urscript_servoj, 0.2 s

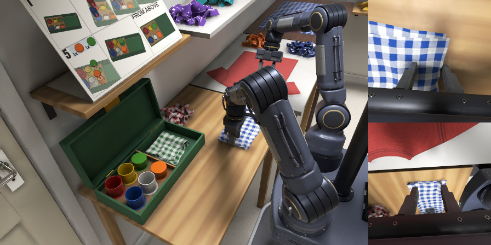R joints -8 17 -54 88 18 86 -137, 371 -398 119, 0 44 -90, -100 -1 0, 41. L joints -37 39 4 103 -20 52 55, 374 -46 14, 0 -4 -100, -1 100 -4, 46. Torso joints 331. Base. Camera 93 744 802, 42 -65 -64, -87 -49 -8
servoj([-0.1397, 0.2983, -0.9407, 1.5424, 0.3142, 1.5017, -2.3995]) # right
rq_move(161) # right
servoj([-0.6462, 0.6836, 0.0624, 1.7894, -0.3544, 0.9061, 0.9610]) # left
rq_move(148) # left
set_torso([0.331])
set_base([0.000, 0.000, 0.0000])

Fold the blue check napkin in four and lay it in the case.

servoj([-0.1399, 0.2981, -0.9407, 1.5418, 0.3141, 1.5025, -2.3990]) # right
servoj([-0.6430, 0.6880, 0.0618, 1.7926, -0.3551, 0.8957, 0.9598]) # left
